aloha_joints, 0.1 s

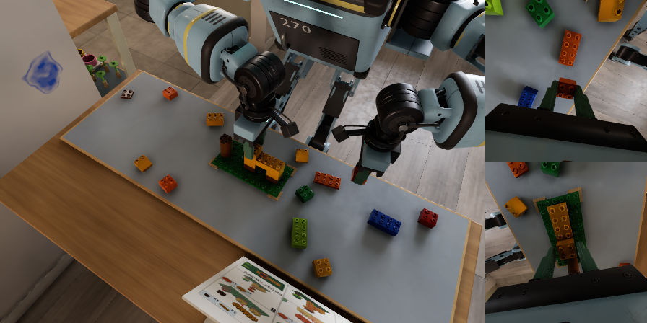R joints 134 6 -99 88 99 -83 -10, 495 41 97, -1 -1 -100, 100 1 -1, 40. L joints 127 66 -97 131 86 -85 -11, 407 279 66, 1 0 -100, -97 -24 -1, 30. Torso joints 265. Base. Camera 877 240 660, -49 -29 -82, -53 85 1
[2.213, 1.150, -1.688, 2.289, 1.502, -1.492, -0.191, 0.28, 2.331, 0.096, -1.726, 1.530, 1.719, -1.445, -0.167, 0.37, 0.265, 0.000, 0.000, 0.000]

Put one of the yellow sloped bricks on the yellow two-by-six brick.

[2.224, 1.078, -1.665, 2.264, 1.530, -1.512, -0.180, 0.00, 2.350, 0.132, -1.705, 1.535, 1.736, -1.473, -0.179, 0.44, 0.265, 0.000, 0.000, 0.000]
